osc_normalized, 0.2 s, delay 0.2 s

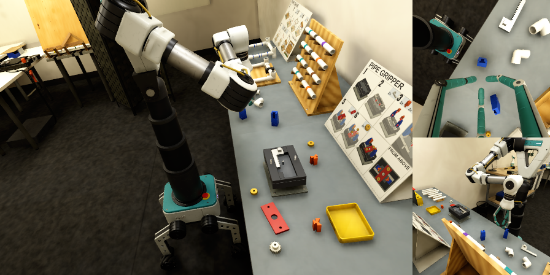R 377 43 104, 0 -4 -100, 100 5 0, 26, tips 0 -20 200, 17 10 200, -17 10 199. Base. Camera 251 -1018 740, -7 80 -59, 98 -6 -19

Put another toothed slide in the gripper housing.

[-0.045, 0.281, -0.019, 0.014, 0.004, 0.026, 0.70, 0.000, 0.000, 0.000, 0.000, 0.000, 0.000, 0.000, 0.000, 0.000, 0.000, 0.000, 0.000]
